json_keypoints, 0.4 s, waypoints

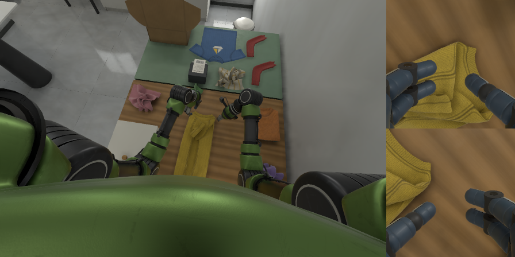R 496 -106 97, 36 13 -93, 73 -66 19, 30, tips 0 -24 146, 12 23 147, -12 23 147. L 497 73 92, -1 1 -100, 78 -62 -1, 29, tips 0 24 145, 12 -23 147, -12 -23 146. Base. Camera 88 8 871, 35 5 -93, 15 -99 0
{"right": {"points": [453.6, -121.1, 208.4, 477.9, -89.1, 92.6, 514.6, -122.1, 102.1], "thumb": [0.0, -24.4, 145.6], "index": [11.5, 23.2, 146.7], "middle": [-11.5, 22.9, 146.6]}, "left": {"points": [497.2, 71.5, 212.5, 516.0, 57.9, 92.2, 477.2, 88.6, 92.8], "thumb": [0.0, 23.8, 145.4], "index": [11.5, -23.0, 146.7], "middle": [-11.5, -22.6, 146.3]}, "base": [0.0, 0.0, 0.000]}

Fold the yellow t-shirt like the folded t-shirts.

{"right": {"points": [454.0, -121.4, 208.6, 478.2, -89.3, 92.7, 515.2, -122.6, 102.3], "thumb": [0.0, -24.3, 145.6], "index": [11.5, 23.1, 146.8], "middle": [-11.5, 22.8, 146.6]}, "left": {"points": [501.7, 65.4, 177.1, 516.8, 54.5, 56.0, 477.9, 84.7, 58.5], "thumb": [0.0, 24.0, 145.4], "index": [11.5, -22.8, 146.2], "middle": [-11.5, -22.8, 146.3]}}
